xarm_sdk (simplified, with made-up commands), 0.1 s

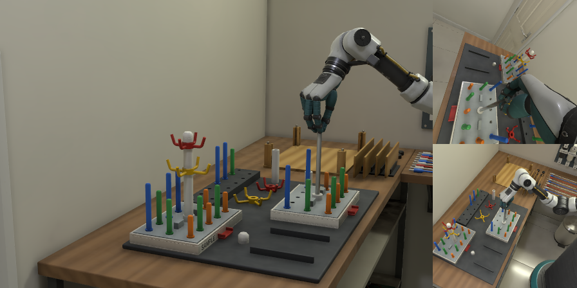R 610 -272 229, 0 0 -100, 78 62 0, 3, tips 14 39 124, 24 56 125, 7 57 126, -10 40 58, -21 40 53. Base. Camera 850 1311 541, 1 -98 -22, -100 -2 0
arm.set_servo_cartesian([610.0, -271.6, 229.3, 179.9, 0.0, 128.4])
arm.set_gripper_position(24)
arm.move_thumb(13.8, 39.1, 124.1)
arm.move_index(23.7, 56.3, 125.2)
arm.move_middle(6.5, 57.3, 125.6)
arm.move_ring(-9.5, 40.1, 58.3)
arm.move_little(-21.2, 40.1, 52.6)
base.move(0.0, 0.0, 0.0)

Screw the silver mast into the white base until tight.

arm.set_servo_cartesian([608.9, -270.6, 229.5, 179.9, 0.0, 106.9])
arm.set_gripper_position(0)
arm.move_thumb(17.8, 56.1, 118.1)
arm.move_index(21.7, 48.3, 122.2)
arm.move_middle(5.5, 47.3, 120.6)
arm.move_ring(-9.5, 40.8, 56.9)
arm.move_little(-21.2, 41.1, 51.6)
base.move(-0.1, 0.0, 0.0)
